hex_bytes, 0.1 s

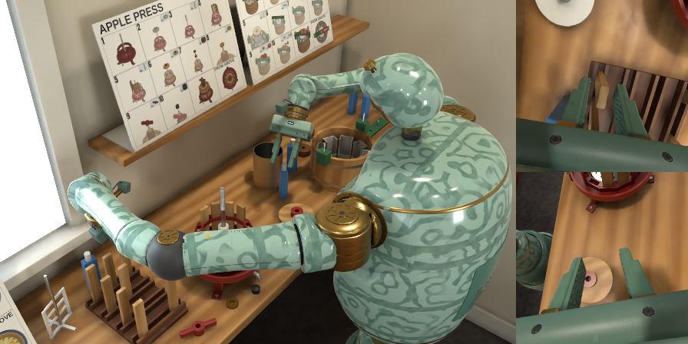R 72 873 1237, -27 75 -60, -91 -1 40, 41. L -322 935 963, 16 97 20, 77 0 -63, 28. Base. Camera 1057, 0 59 81, 100 -1 0

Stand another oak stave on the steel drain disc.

800800800800800800A1A8008067FD800800800BF1800800800
